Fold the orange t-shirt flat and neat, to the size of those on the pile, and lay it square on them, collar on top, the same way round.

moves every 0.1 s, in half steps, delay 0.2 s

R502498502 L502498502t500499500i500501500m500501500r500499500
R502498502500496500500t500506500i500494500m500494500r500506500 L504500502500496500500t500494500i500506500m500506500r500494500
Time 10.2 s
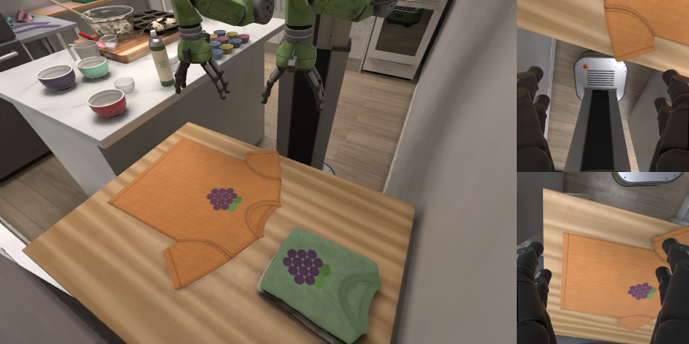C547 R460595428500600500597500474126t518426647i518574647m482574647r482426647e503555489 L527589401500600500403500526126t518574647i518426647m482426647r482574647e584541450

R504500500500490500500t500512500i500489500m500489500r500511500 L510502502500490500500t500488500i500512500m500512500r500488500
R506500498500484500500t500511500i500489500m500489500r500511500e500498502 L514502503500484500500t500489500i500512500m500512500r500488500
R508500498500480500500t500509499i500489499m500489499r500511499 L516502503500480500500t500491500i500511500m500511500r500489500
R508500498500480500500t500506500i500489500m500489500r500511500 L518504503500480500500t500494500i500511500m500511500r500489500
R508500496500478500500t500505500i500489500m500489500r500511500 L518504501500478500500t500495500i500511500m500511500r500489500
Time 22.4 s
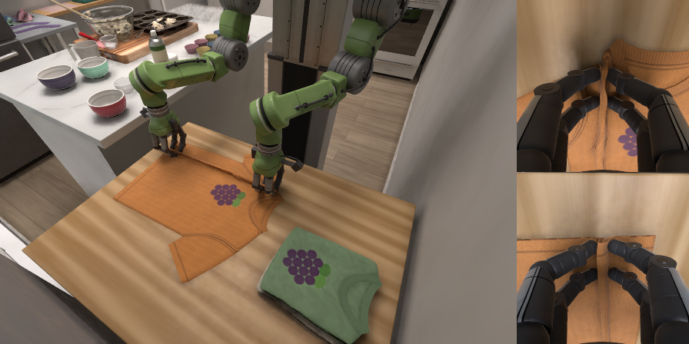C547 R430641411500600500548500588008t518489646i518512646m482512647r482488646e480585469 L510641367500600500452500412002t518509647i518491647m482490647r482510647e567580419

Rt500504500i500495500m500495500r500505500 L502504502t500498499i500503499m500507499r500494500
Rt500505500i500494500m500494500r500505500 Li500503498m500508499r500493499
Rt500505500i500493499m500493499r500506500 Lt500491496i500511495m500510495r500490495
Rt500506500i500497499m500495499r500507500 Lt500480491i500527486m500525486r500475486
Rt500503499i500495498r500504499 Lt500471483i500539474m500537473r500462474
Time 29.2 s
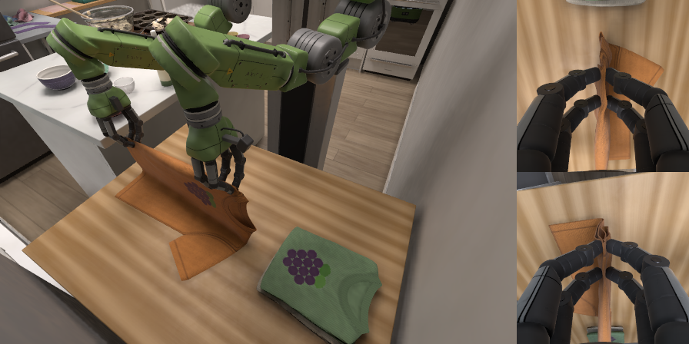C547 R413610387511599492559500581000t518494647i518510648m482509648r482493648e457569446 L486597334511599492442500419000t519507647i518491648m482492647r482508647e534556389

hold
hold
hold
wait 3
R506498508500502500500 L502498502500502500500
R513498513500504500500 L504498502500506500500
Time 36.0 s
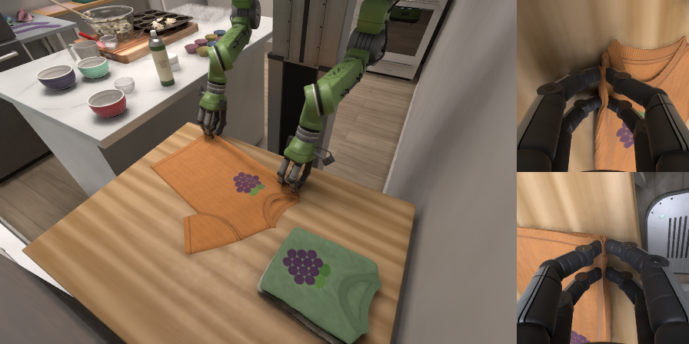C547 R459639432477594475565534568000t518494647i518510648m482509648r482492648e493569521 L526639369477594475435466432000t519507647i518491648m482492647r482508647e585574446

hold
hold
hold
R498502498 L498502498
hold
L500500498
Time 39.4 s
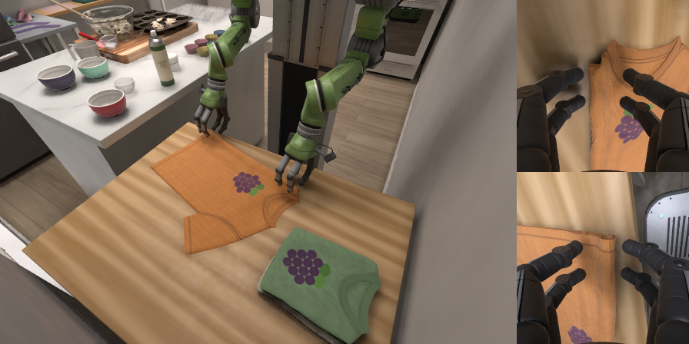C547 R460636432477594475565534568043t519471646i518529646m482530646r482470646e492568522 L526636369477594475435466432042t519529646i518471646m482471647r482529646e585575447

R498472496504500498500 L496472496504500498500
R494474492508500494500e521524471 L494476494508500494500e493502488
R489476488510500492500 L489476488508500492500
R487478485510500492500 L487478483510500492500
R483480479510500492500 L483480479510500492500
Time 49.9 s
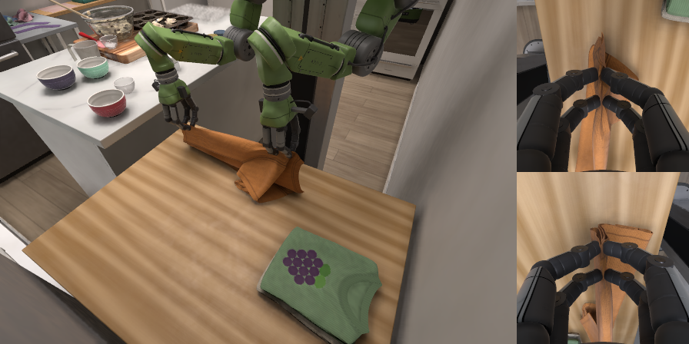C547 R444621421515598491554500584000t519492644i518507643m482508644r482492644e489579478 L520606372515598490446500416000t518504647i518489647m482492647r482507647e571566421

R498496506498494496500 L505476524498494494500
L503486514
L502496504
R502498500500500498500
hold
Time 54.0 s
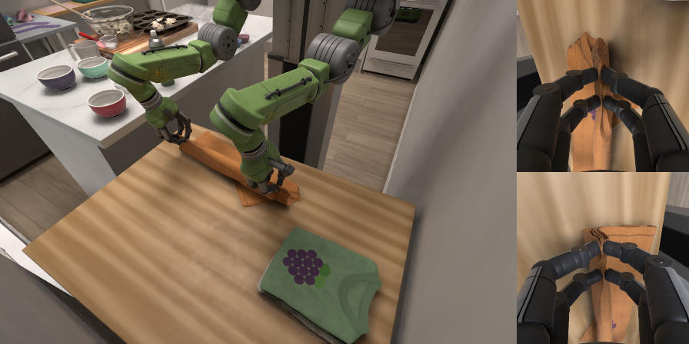C547 R439627412525595521558468575000t518492644i518507644m482508644r482492644e472572459 L510622354525594521442532425000t519503647i518488647m482491648r482507647e546562397

R492514490510502496500 L489524482508502496500
R491516488508502496500 L487524483510502496500
R489516486506502498500 L485526483e474490467
R489516488504502500500 L487526483502502502500
R489516488502502502500 L487524485
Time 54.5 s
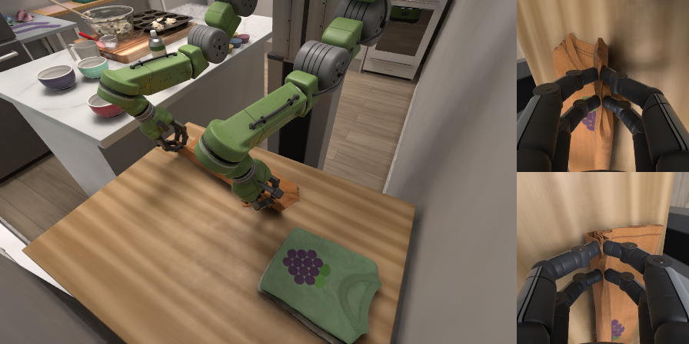C547 R436632408530591530559458570000t518492644i518507644m482508644r482492644e465571450 L506629348530591530441542431000t519503647i518488647m482491648r482507647e537561386

R492518490 L487522485500502502500
R492516490500502502500 L489522486
R494516490 L489520488500500502500
R494512492500500502500 L492516490500500502500
R498508496500500502500 L496512492
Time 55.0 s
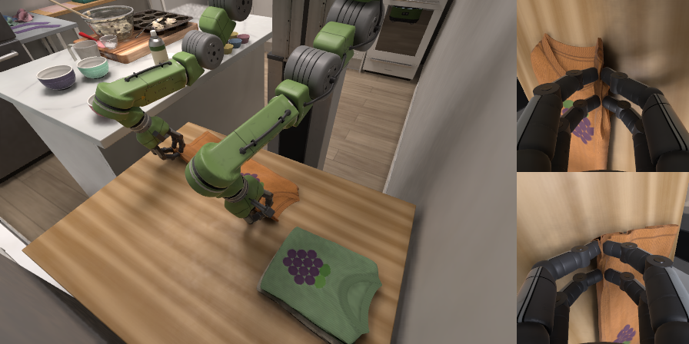C547 R434637405530590531560457568000t518492644i518507644m482508644r482492644e462573447 L502636344530590531440543432000t519503647i518488647m482491648r482507647e533563382

L500506498500502502500
R502500502
L502498502
hold
hold
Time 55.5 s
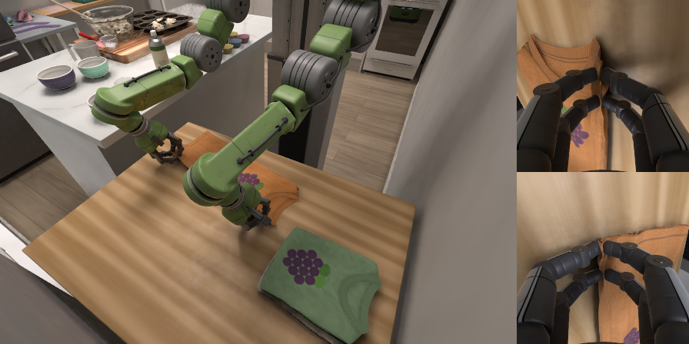C547 R433639404529591531561458567000t518492644i518507644m482508644r482492644e462574445 L501639343529590531439543433000t519503647i518488647m482491648r482507647e532563380

hold
hold
R502498502
hold
hold
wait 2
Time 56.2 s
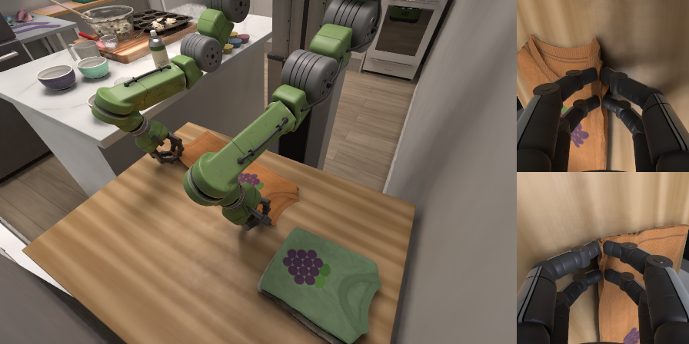C547 R433639404529591531561458567000t518492644i518507644m482508644r482492644e462574445 L501639343529591531439542433000t519503647i518488647m482491648r482507647e532563380

hold
hold
hold
R502498502
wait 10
R500496500t500517491i500475485m500473484r500526485 L500496500t500477485i500534478m500534477r500468478
Rt500498499i500497497m500496497r500503497 Lt500501496i500510493m500509493r500494494
R500496500t500479502i500521502m500519502r500480502e498488496 L500496500t500522500i500484499m500482499r500520500e498500496
R500496500t500474502i500528503m500526502r500473502e498486496 Lt500528500i500477500m500474499r500527500e498498496
R500494500t500476502i500529504m500529503r500470503 L500496500t500531500i500471501m500470500r500530501
Rt500490500i500515501m500515501r500485501 Lt500515499i500485500m500484500r500516500
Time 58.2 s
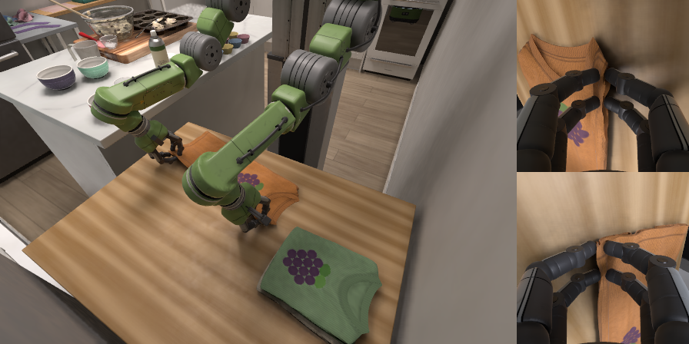C547 R432638404529591531561458567017t518481645i518514644m482515645r482485644e461573445 L500638342529591531439542433014t519515646i518485645m482486646r482514645e532563380

R500496502t500498500i500504500m500505500r500496500 L500496502t500505500i500495500m500495500r500505500
R500496500m500499500 L502496502
R500496500 L500496500t500496500i500507499m500507499r500493499
R500496500 L500496500t500489498i500516497m500516497r500484497
R500496500 L500496500t500499500i500500501m500500501r500500501
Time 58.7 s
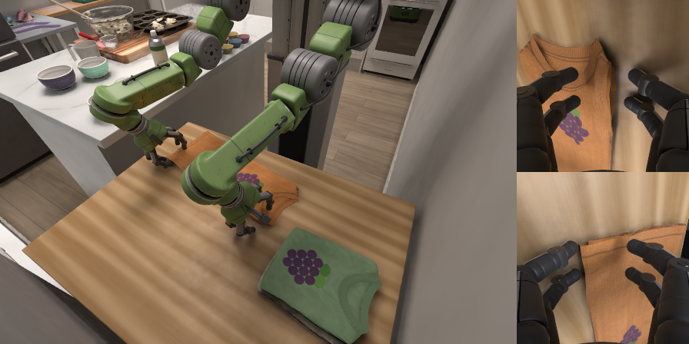C547 R432637403529591531561458567053t518466646i518534646m482535647r482465646e461572445 L500637342529591531439542433052t519534646i518466646m482466646r482534646e531563379

R500494500 L502496500i500495501m500495501r500505501
L500494500
R502496500
L500496500t500501500
R500496500 L502496500
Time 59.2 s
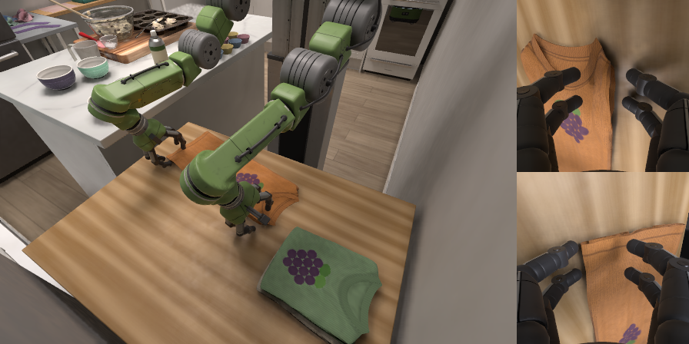C547 R432636403529591531561458567053t518466646i518534646m482534647r482465646e461571445 L500637342529591531439542433051t519533646i518467646m482466646r482533646e531562379

R500494500 L500494500
R500488500 L500490498
R498482500 L500482498
R498476500 L500476500
R502470500 L500470502
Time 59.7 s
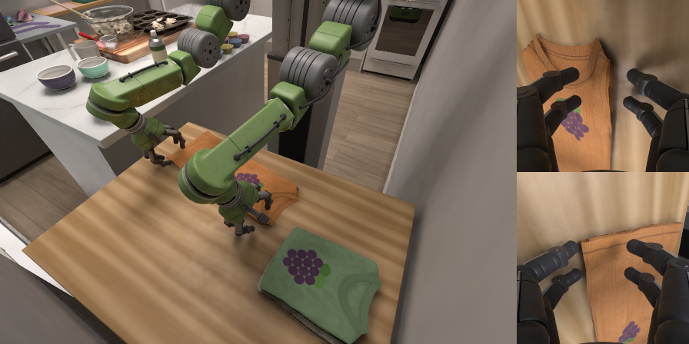C547 R431634403529591531561458567053t518466646i518534646m482534647r482466646e461570444 L499634341529591531439542433052t519534646i518466646m482466646r482534646e531561379

R504466502496500506500 L502468504494500504500
R504464502490502510500 L504464506490500508500
R506466504488502511500 L506464510488500511500
R508466504488500511500 L509466512489502513500
R510470502488500511500 L509470514488502511500
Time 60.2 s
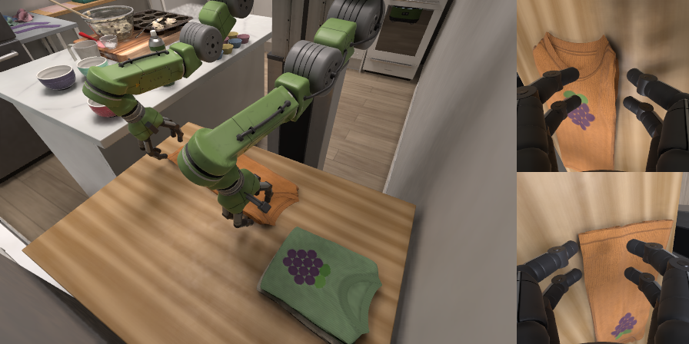C547 R432626402523594525564465569053t518466646i518534646m482534647r482466646e464567448 L499626342524594525437535431052t519534646i518466646m482466646r482534646e535560384

R512472501488502511500 L509472516488500511500
R512474501488502511500 L509474518488500511500
R514476501486500511500 L511476521488500511500
R518476503486500511500 L513478525488502511500
R520478503488502511500 L513478527488502511500
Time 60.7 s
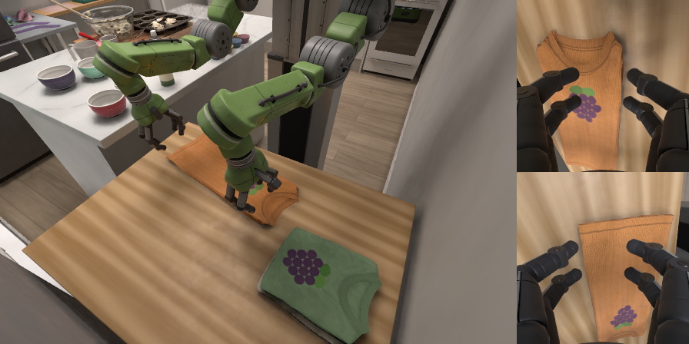C547 R434618402513598514567481572053t518466646i518534646m482534647r482466646e470568456 L501619346513598514433519428052t519534646i518466646m482466646r482534646e544562395

R522480503488502511500 L515480529488502511500
R524482503488500511500 L516482531488500511500
R526484503488500511500 L518486535488500511500
R524488501488502509500 L518486535490502510500
R516492501 L511492523494502506500
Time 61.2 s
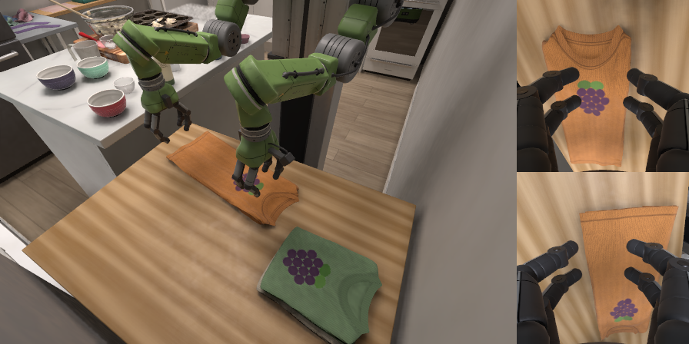C547 R439614402504600504569495573053t518466646i518534646m482534647r482466646e476570462 L505614352504600504431505427052t519534646i518466646m482466646r482534646e553564404

R506496502498500502500
hold
hold
hold
L502498502
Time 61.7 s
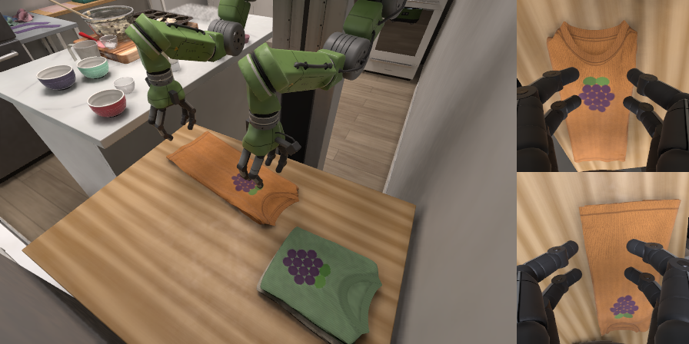C547 R442612402500600500569500572053t518466646i518534646m482534647r482466646e478571467 L506613356500600500431500428052t519534646i518466646m482466646r482534646e558565411

L504498504
L504498504
hold
hold
hold
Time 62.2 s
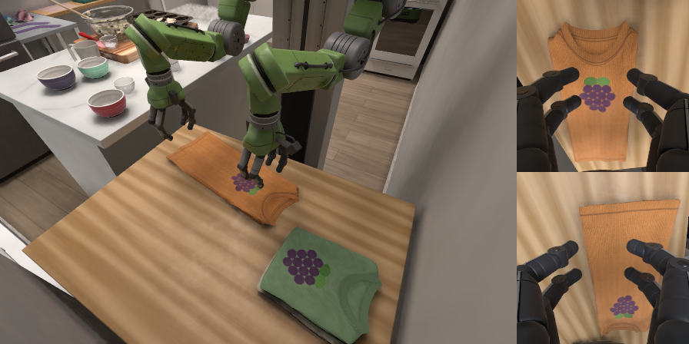C547 R442612402500600500569500572053t518466646i518534646m482534647r482466646e478571466 L507612356500600500431500428052t519534646i518466646m482466646r482534646e559565411

R504500502500506500500 L498498510500494500500e502512504
R506500504500512500500 L497500520500490502500e506514508
R508502506500516500500 L495502526500488502500
R508500508500518500500 L495502528500486502500
R508502508500520500500 L496502532500486502500
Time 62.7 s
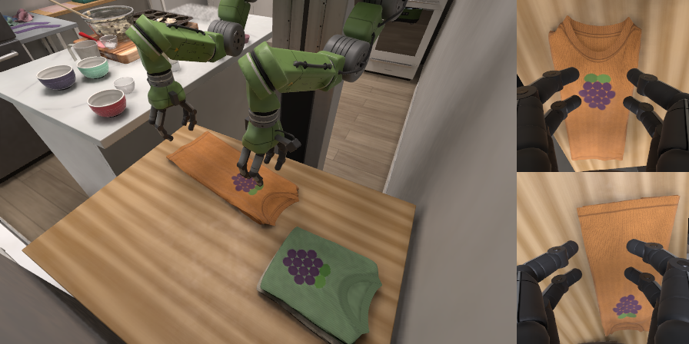C547 R443613402500600500574500567053t518466646i518534646m482534647r482466646e479571467 L506613359499600500435499424052t519534646i518466646m482466646r482534646e560567412

R508502506500522500500 L494502534500484502500
R510504506500524500500 L494504534500482504500
R510504508500526500500 L492504536500482504500
R510504508500526500500 L492504540502482504500
R512504507502526500500 L492502540502480504500
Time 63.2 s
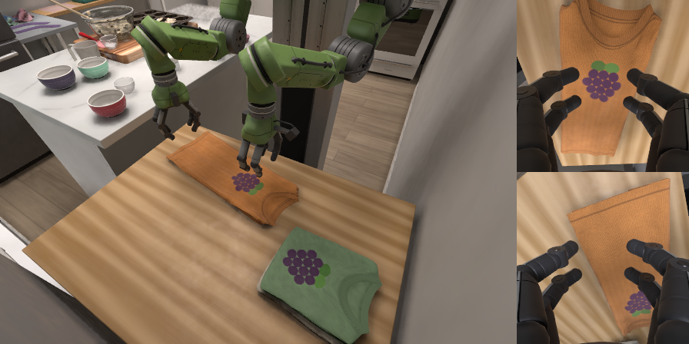C547 R445614404500600500587500549053t518466646i518534646m482534647r482466646e480571470 L504614368497600499448498415052t519534646i518466646m482466646r482534646e564570416

R512504507502528500500 L492502542500478504500
R512504507500530500500 L490504545500478504500
R512504509500532500500 L490506547502478504500
R512504509500532500500 L490506547502478504500
R512504509500532500500 L490504549500478504500
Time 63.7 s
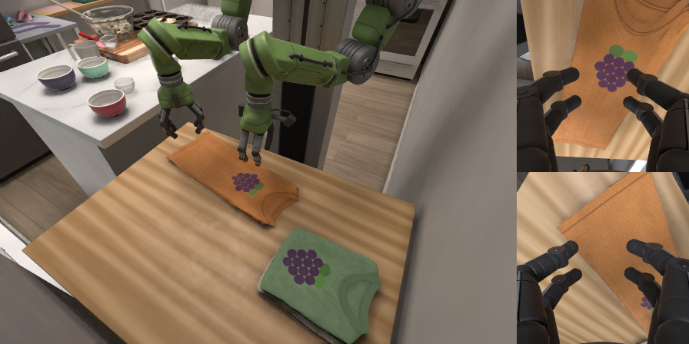C547 R448615406500600501597499524053t518466646i518534646m482534647r482466646e481569472 L501615380493600499466497406052t519534646i518466646m482466646r482534646e569573419

R512504509500534500500 L490504551500476504500
R514506509502534500500 L490504551502476504500
R514506507502534500500 L488504549502476506500
R512504507500534500500 L488504549502474506500
R512504509500534500500 L488504549502474504500
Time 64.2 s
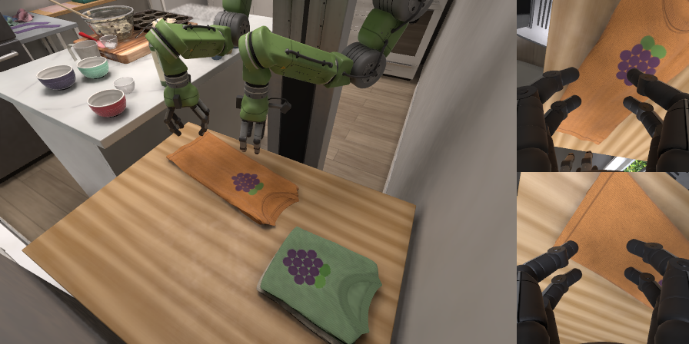C547 R451617408501600502600499492053t518466646i518534646m482534647r482466646e483567476 L498616393490599497488496401052t519534646i518466646m482466646r482534646e574575419

R514504509500534500500 L488504549500476504500
R514506509500532500500 L488506549500476504500
R512506507500532500500 L490506549502476504500
R512506507502532498500 L490504549502476504500
R512504507502532498500e502502508 L490504547502478504500
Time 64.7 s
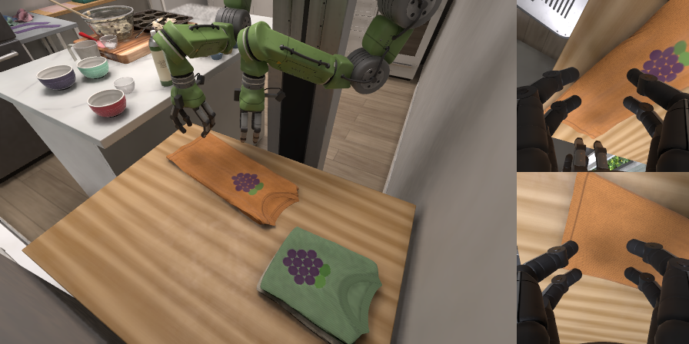C547 R455618410501600501593500464053t518466646i518534646m482534647r482466646e484566479 L495617405487599495509496401052t519534646i518466646m482466646r482534646e576578416

R512504507500530500500e502504510 L488504545502478506500
R510504508500528500500e503506512 L490504543500478504500e494504490
R510502508500528500500e502506510 L492502542500480504500
R510504506500528500500e502506508 L492504540502482504500e496502496
R510506508502526500500 L492504536502482504500
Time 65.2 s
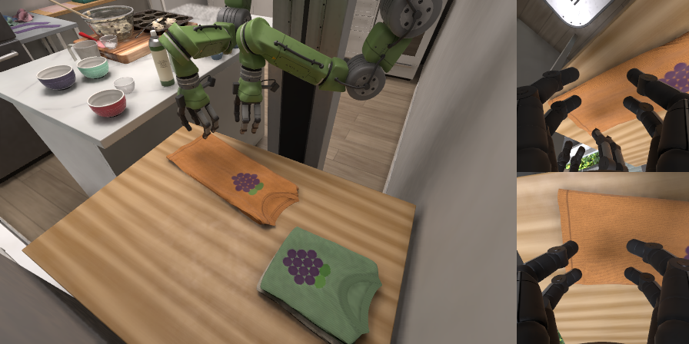C547 R458619412502600502578500437053t518466646i518534646m482534647r482466646e485566482 L492619418484598492532497405052t519534646i518466646m482466646r482534646e574580413

R510502506500524500500e500508506 L492502534500482502500e492498498
R510504506500522500500 L492502532500484502500
R508502506500520500500 L493502530502486502500
R506502506502518500500 L493502528502486504500
R506502504500516500500 L495504526500488504500
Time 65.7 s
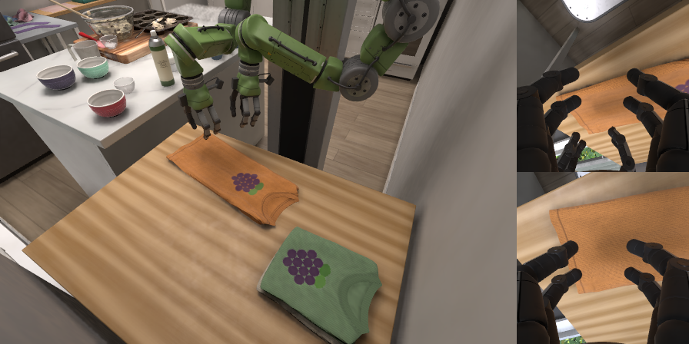C547 R460620413502600502562500421053t518466646i518534646m482534647r482466646e485568484 L490620427483598490547499412052t519534646i518466646m482466646r482534646e570581412

R506502504500514500500 L497502522500490502500
R504502502500510500500 L499500512
L498500504502498500500
L500500500
hold
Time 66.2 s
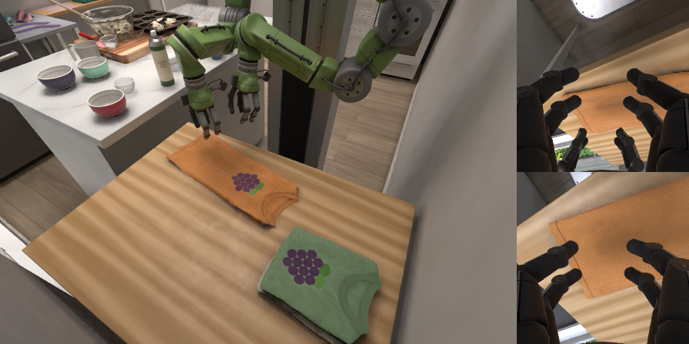C547 R461621414502600502553500415053t518466646i518534646m482534647r482466646e485567485 L489620432483598489553500415052t519534646i518466646m482466646r482534646e568582412

hold
hold
L500500498
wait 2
L500500500
hold
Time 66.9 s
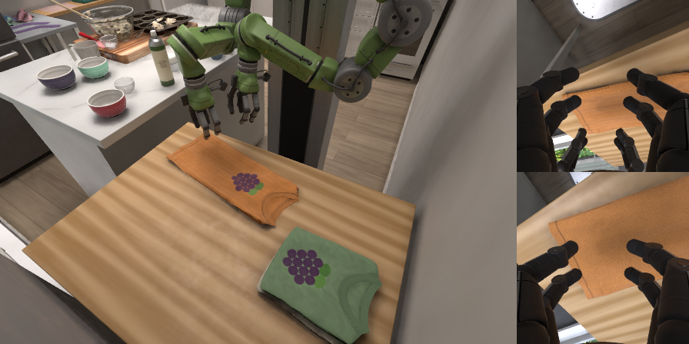C547 R461621414502600502553500415053t518466646i518534646m482534647r482466646e485567485 L489620431483598489553500415052t519534646i518466646m482466646r482534646e568582412

hold
B503500504
B510501517
B519502535
B528503551
B534504560
R500502492 B536504563
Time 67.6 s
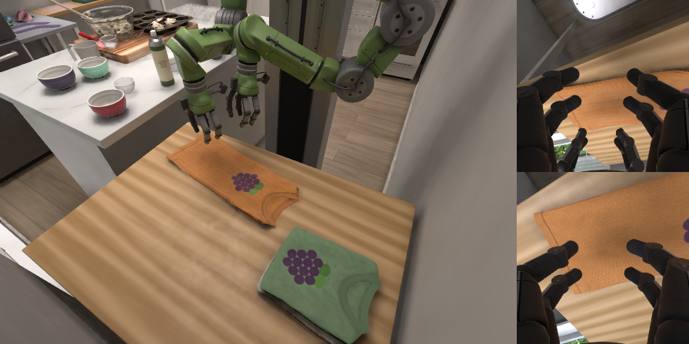C547 R463621402502600501561500421053t518466646i518534646m482534647r482466646e480567474 L488620422484598487561500421052t519534646i518466646m482466646r482534646e569582409

B534504560
B528503551
B519502537
B509501519
hold
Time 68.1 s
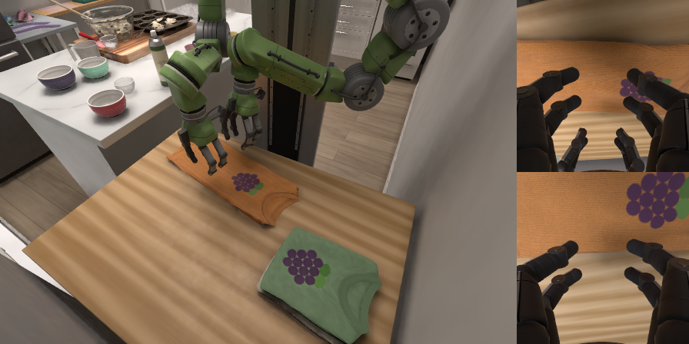C547 R468621372502600503575501434053t518466646i518534646m482534647r482466646e471567448 L489621397487598485576500435052t519534646i518466646m482466646r482534646e571582403

hold
hold
hold
hold
R500500496
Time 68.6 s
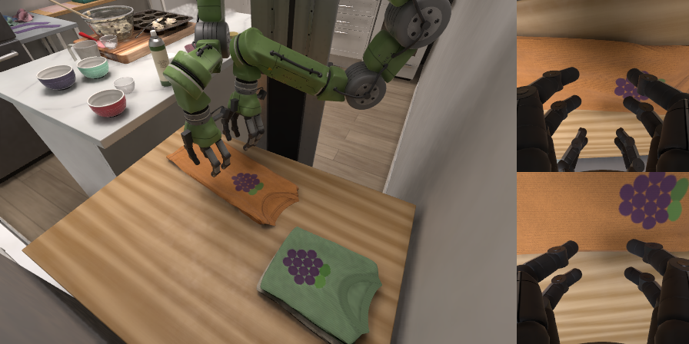C547 R469621373502600502576500435053t518466646i518534646m482534647r482466646e471567447 L490620398487598484576500435052t519534646i518466646m482466646r482534646e572582403

hold
hold
hold
R500506502 L500506502
R500516500 L500516500
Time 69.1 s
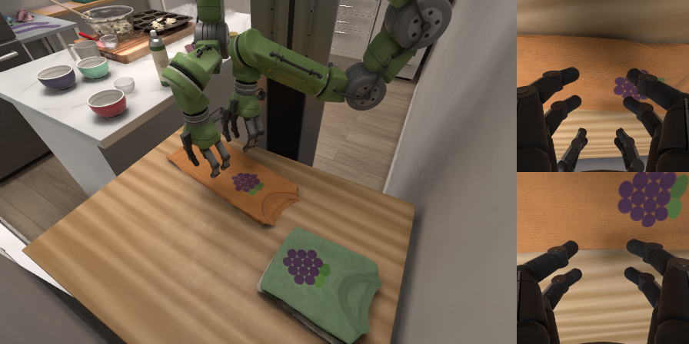C547 R469621373502600502576500435053t518466646i518534646m482534647r482466646e471567447 L490620397487598485576500435052t519534646i518466646m482466646r482534646e572582403

R502522500e500520502 L502522500e502502500
R502526502e500514502 L502524500e508506500
R502528502 L502528500498500502500
R502530504 L500530502
R502530502 L500530502
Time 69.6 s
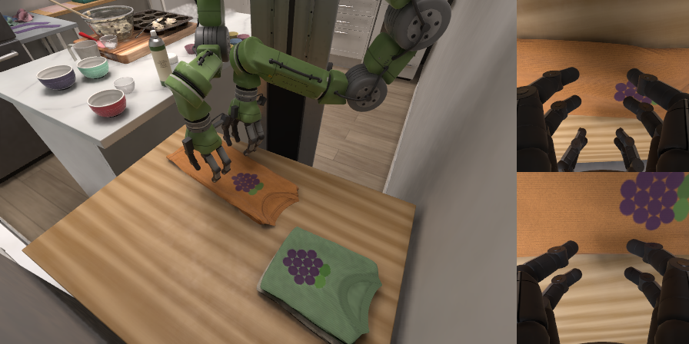C547 R469626373502600503576500435053t518466646i518534646m482534647r482466646e471570448 L490625397487598484576500435052t519534646i518466646m482466646r482534646e573583403

R502530502 L500530500
R502530502498500500500 L500528500498502502500
R500526502 L502528500
R500522502 L502522500
R502518502 L502516500
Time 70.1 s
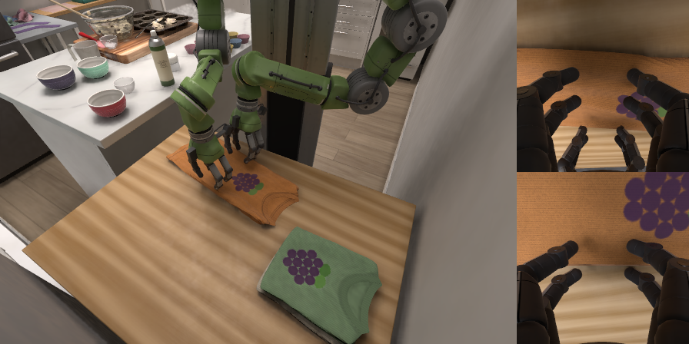C547 R469635373502600502576500435053t518466646i518534646m482534647r482466646e471572449 L490634397485597483576500435052t519534646i518466646m482466646r482534646e575585402

L500510500
R500502500
R500500500
hold
hold
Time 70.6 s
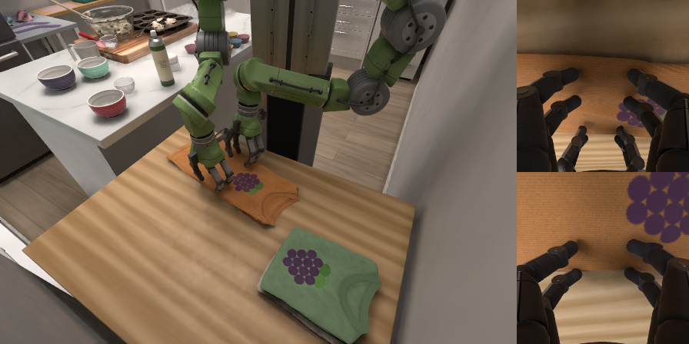C547 R470638373502600502576500435053t518466646i518534646m482534647r482466646e471573449 L490637397485597483576500435052t519534646i518466646m482466646r482534646e575585402

R500502500 L502502500
R500504500 L502504500
R502504502 L500504500
R502504502 L500504502
R500504500 L500504502
R500504500 L502504500
R500504500 L502504500
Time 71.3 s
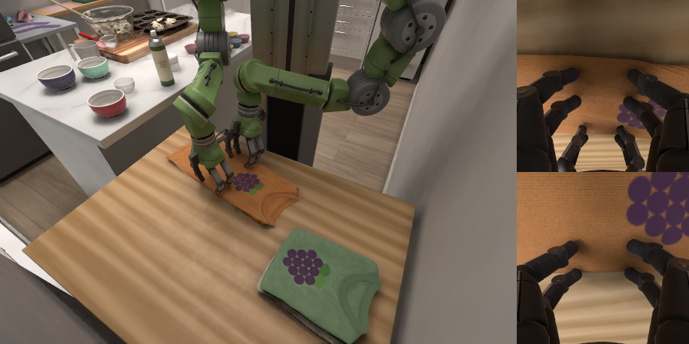C547 R470639373502600502576500435053t518466646i518534646m482534647r482466646e471573449 L490638397485597483576500435052t519534646i518466646m482466646r482534646e575586402

L502504500
R500504500 L500504500
L500504500
R500502500
hold
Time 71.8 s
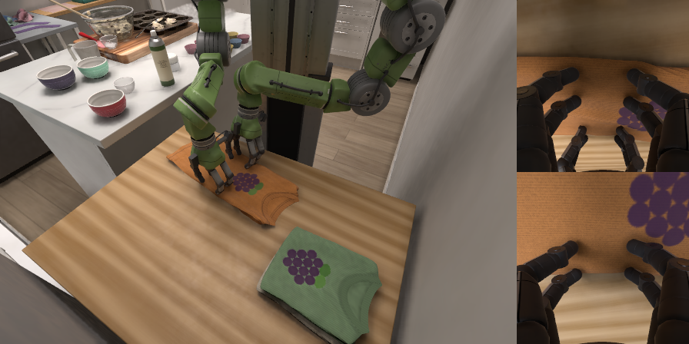C547 R470640373502600502576500435053t518466646i518534646m482534647r482466646e471574449 L490639397485597483576500435052t519534646i518466646m482466646r482534646e575586402

hold
Re500510500 L500502500e500498500
R502502500 Lt499501500
Li500500501
R500502500 L502502500
hold
